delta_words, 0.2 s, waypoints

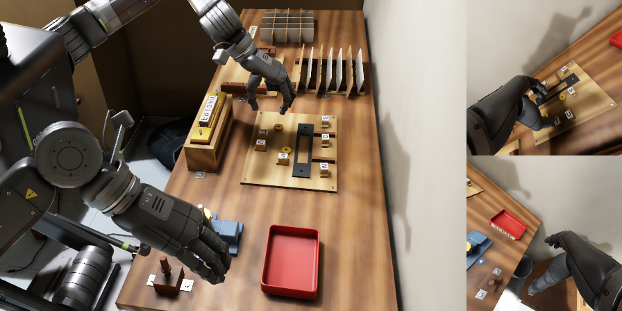R -101 487 347, 0 100 0, 98 0 -19, 96, tips 15 -12 123, 21 106 124, 4 106 125, -13 107 122, -28 104 102. L 52 549 800, -1 100 0, -98 -1 19, 49, tips 15 -15 124, 24 -79 126, 7 -79 125, -10 -40 66, -21 -39 60. Base. Camera 1480, -4 66 75, 100 6 0

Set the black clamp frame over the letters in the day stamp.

R right 0 L right 53 down 12 near 10 tipaway 0 close 1t500500500i501499500m500500501r500501499l501500500 B500500500
